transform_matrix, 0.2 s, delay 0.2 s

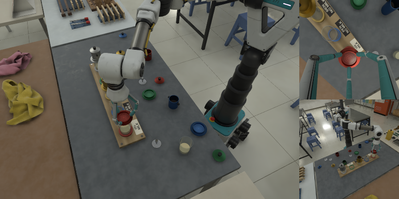R 734 -241 136, -1 0 -100, 3 100 0, 54, tips 0 -33 199, 29 17 199, -29 17 199. Base. Camera 998 184 860, -44 -44 -78, -69 73 -2
matrix: -0.999 0.034 -0.010 0.734 0.034 0.999 0.000 -0.241 0.010 -0.001 -1.000 0.136; gripper: 0.054; thumb: 0.000 -0.033 0.199; index: 0.029 0.017 0.199; middle: -0.029 0.017 0.199
base: 0.000 0.000 0.000

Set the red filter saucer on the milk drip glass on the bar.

matrix: -0.999 0.040 0.002 0.740 0.040 0.999 0.001 -0.240 -0.002 0.001 -1.000 0.127; gripper: 0.039; thumb: 0.000 -0.026 0.198; index: 0.019 0.011 0.197; middle: -0.019 0.011 0.197
